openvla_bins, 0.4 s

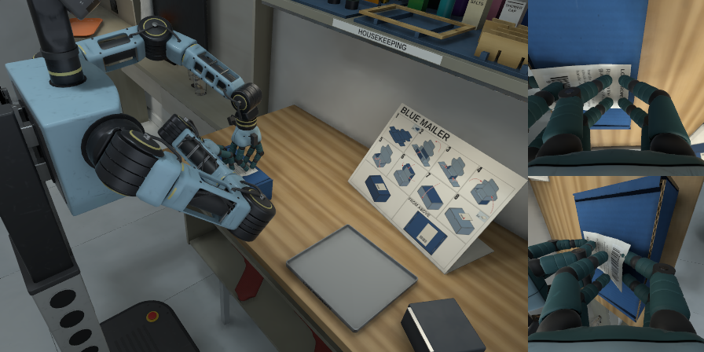R -120 -21 1148, 47 41 78, -66 75 -1, 16, tips 19 -18 131, 19 14 131, -19 16 130, -19 -17 131. L -55 -40 1194, -3 79 62, 81 -34 48, 7, tips 19 11 131, 19 -13 131, -19 -12 131, -19 11 131. Base. Camera 1642, 4 -79 -61

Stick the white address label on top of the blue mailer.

122 129 123 127 127 129 73 128 128 128 128 132 128 128 127 129 128 129 128 128 128 128 128 128 128 24 128 129 128 128 129 128 128 128 128 128 129 129 128 128 128
